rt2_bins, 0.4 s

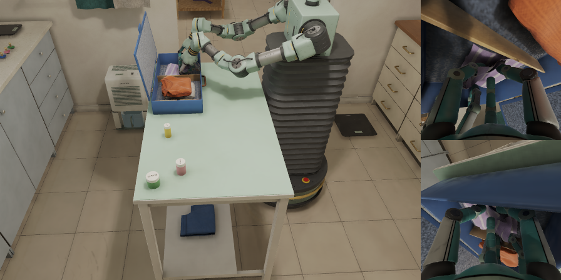R 667 -191 888, 44 15 -88, -69 68 -23, 22, tips 0 -19 147, 17 10 146, -17 10 147. L 666 -96 889, 41 -25 -87, 43 90 -5, 22, tips 0 20 146, 16 -9 147, -17 -10 147. Base. Camera 570 1605 1855, -3 -75 -66, -100 4 -1

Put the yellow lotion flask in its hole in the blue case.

0 121 128 131 130 134 129 215 128 128 128 128 128 128 128 128 128 121 128 130 128 136 126 215 128 128 128 128 128 128 128 128 128 128 128 128
